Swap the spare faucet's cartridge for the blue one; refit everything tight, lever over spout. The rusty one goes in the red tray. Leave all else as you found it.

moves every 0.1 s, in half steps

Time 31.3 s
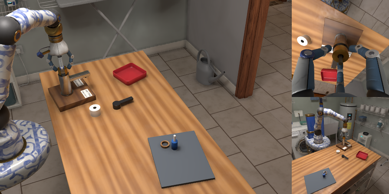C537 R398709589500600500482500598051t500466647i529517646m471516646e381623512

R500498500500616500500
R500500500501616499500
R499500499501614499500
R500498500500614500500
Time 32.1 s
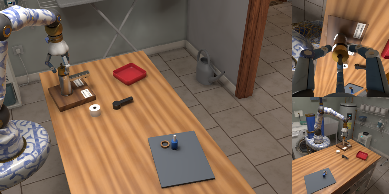C537 R398709589500600500600500509051t500466647i529517646m471516646e373621515

R500498500501616499500
R500498500501616499500
R500498500500616500500
R500500500500616500500
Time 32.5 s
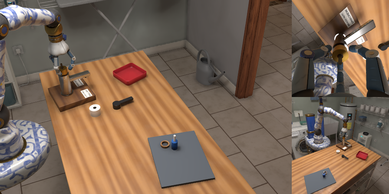C537 R398709589500600500574500433051t500466647i529517646m471516646e370621516

R500500500500616500500
R499500499499616499500
R500498500499616499500
R500498500500590500500
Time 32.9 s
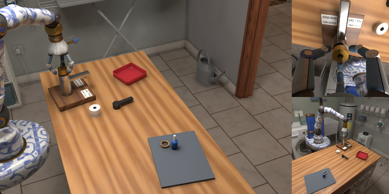C537 R398709589500600500501500400051t500466647i529517646m471516646e369620517

R500500500500546500500
R500500500500514500500
R500500500
Rt500506500i497497501m504498501
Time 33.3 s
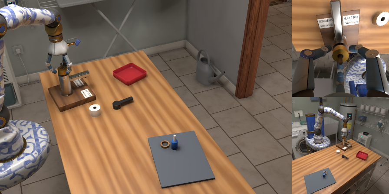C537 R398709589500600500489500401051t500466647i529517646m471516646e368620517

hold
Rt500506499i496497500
Rt500506500i495497500m505498500
Rt500505500i495497500m505497500
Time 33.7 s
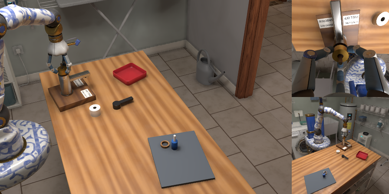C537 R398709589500600500489500401040t500473647i524514647m475514647e368620517

Rt500499500i495498500m505497500
Rt500504498i495498498m505497498
Rt500511495i488493494m512493494
Rt500518493i481489490m519489490
Rt500518493i480488489m521488489
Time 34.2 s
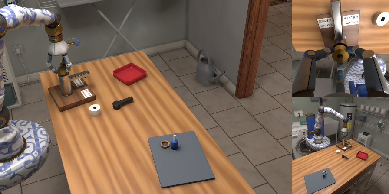C537 R398709589500600500489500401036t500474646i523513646m477513647e368620517

R500498500500474500500
R500498500500430500500e510502495
R500498500500398500500
R501498499500386500500
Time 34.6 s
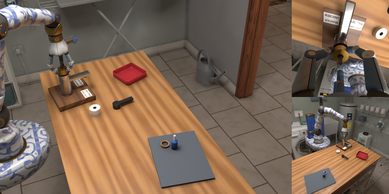C537 R398709589500600500530500405036t500475646i522513646m477513647e370621516

R500498500500384500500
R500498500500384500500
R501498499500384500500
R501500499500384500500
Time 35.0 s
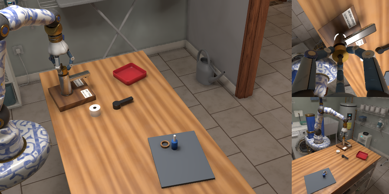C537 R398709589500600500591500458036t500475646i522513646m477513646e371621516

R500500500499384501500e517502494
R500500500499384501500
R501500499499384501500
R500500500500382500500
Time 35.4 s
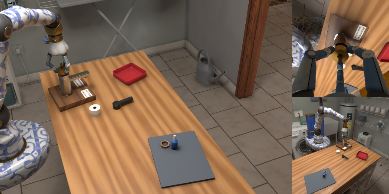C537 R398709589500600500592500539036t500474646i522513646m477513646e374621515

R500500500500382500500
R501500499500384500500i482487490
R500500500499384501500e524506492
R500500500499384501500
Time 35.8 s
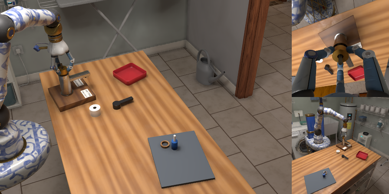C537 R398709589500600500533500594036t500475646i522513646m477513646e377622514

R500500500499384501500
R500500500500384500500
R500500500499384501500e534510490
R500500500499384501500
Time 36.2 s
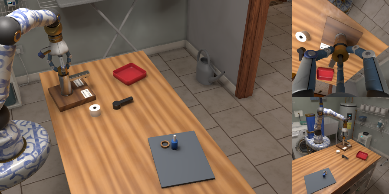C537 R398709589500600500452500588036t500474646i523512646m477513646e382623512

R500500500499384501500
R500500500501384501500
R500502500499384501500e551522489
R500502500499384501500
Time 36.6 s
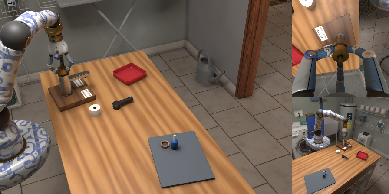C537 R398709589500600500403500524036t500474646i523512646m478513646e391627510

R500502500499384501500
R501500499500384500500
R501500499499384501500
R501500499499384501500
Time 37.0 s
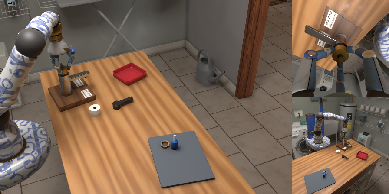C537 R397709589500600500417500444036t500474646i523512646m478513646e402633508

R501502499499408501500
R500502500500452500500e527522500
hold
hold
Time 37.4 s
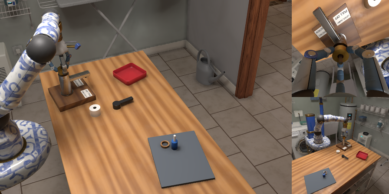C537 R397709589500600500448500415036t500475646i523512646m478513646e408638508

Rt500513495i485490493m515491493
R501500499t500504498i495497498m505497498
Rt500499500i501500500m499500500
Rt500499500i501501500m499501500
Rt500498500i502501500m499501500
Rt500498500i502501500m499501500
Rt500494500i505503500m496503500
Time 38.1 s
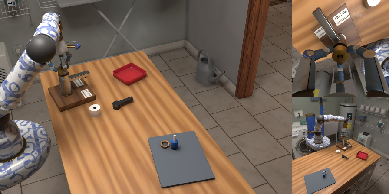C537 R398709589500600500447500415042t500471647i525514646m475515647e408638508

Rm495503500
Rm496502500
Rm498501500
R500500500500508500500
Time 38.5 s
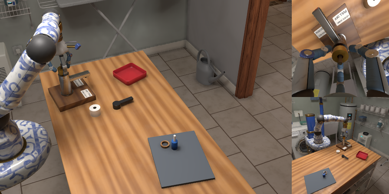C537 R398709589500600500447500415052t500466647i529516646m471517647e408638508

R500500500500546500500
R500500500500588500500
R497500500501612499500
R499500501501616499500
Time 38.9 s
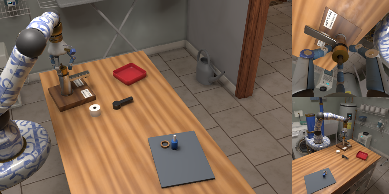C537 R398709589500600500407500463052t500466647i529516646m470517647e401633508

R500498500501616499500
R500498500500616500500
R500498500500616500500
R500498500501616499500e457482509
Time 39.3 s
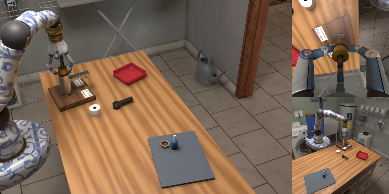C537 R398709589500600500410500544052t500466647i529516646m470517647e389626510

R500498500501616499500
R500500500500614500500
R500500500500614500500
R500500500501616499500
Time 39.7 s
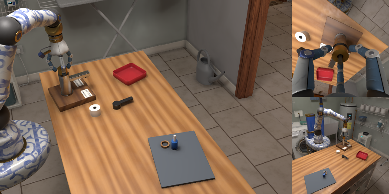C537 R398709589500600500471500596052t500466647i529516646m470517647e381623512

R499498499501616499500
R500498500500616500500
R500498500500616500500
R500500500500616500500
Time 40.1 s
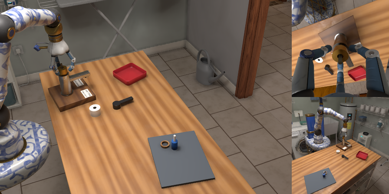C537 R398709589500600500552500585052t500466647i529516646m470517647e376622514

R500500500500616500500
R500500500500616500500
R500498500501616499500
R500498500500616497500
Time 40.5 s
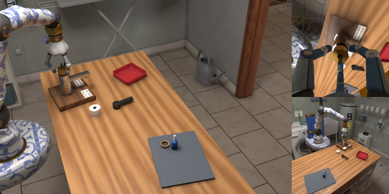C537 R398709589500600500598500519052t500466647i529516646m470517647e373621515

R501500499500614500500
R500500500500614500500
R499498499500616500500
R500498500500616500500
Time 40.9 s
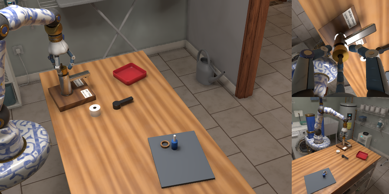C537 R398709589500600500580500441052t500466647i529516646m470517647e370621516

R500500500500616500500
R500500500499616499500
R500500500499616499500
R500498500501608499500
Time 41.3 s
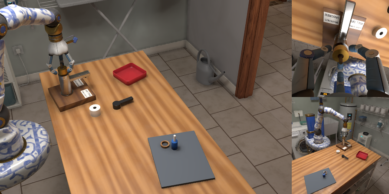C537 R398709589500600500511500401052t500466647i529516646m470517647e369621517

R500498500501570499500
R500500500500528500500
hold
Rt500503500i498499500m503498500
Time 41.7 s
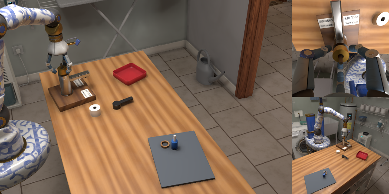C537 R398709589500600500489500401052t500466647i529516646m471517647e368620517

Rt500505500i496498500m504497500
Rt500505500m504497500
Rt500505500i496498500m504498500
Rt500505500i496498500m505498500
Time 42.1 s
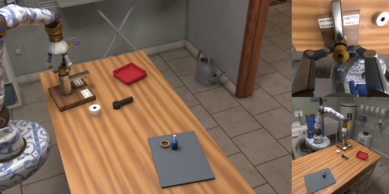C537 R398709589500600500489500401041t500472647i525514646m475514647e368620517

Rt500505500i496498500m505498500
Rt500501500i499500500m501500500
Rt500506498i492496497m508495497
Rt500512495i485491493m516491492
Rt500517493i479488490m521488489
R500498500500492500500t500516493i480489490
R500498500500454500500e508500494
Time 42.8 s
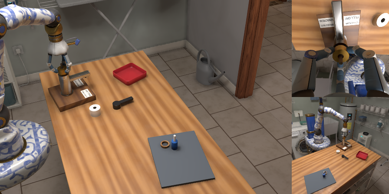C537 R398709589500600500495500400036t500475646i523514646m477513646e368620517

R499498499500412500500
R499498499500390500500i481488491
R500498500500384500500
R501498499500384500500
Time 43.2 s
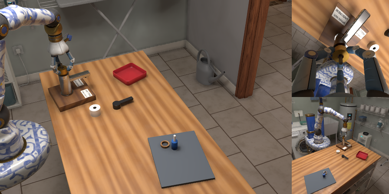C537 R398709589500600500566500425036t500475646i522514646m477513646e370621516

R501498499500384500500
R500496500500384500500
R500498500499382501500
R500498500499384501500
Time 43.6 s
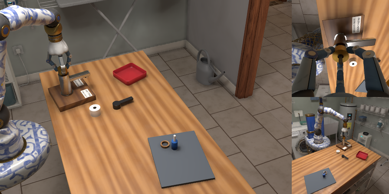C537 R397709589500600500600500499036t500475646i522513646m477513646e371621516

R500496500500384500500e517502494
R500496500500384500500
R500498500499384501500
R500498500499384501500
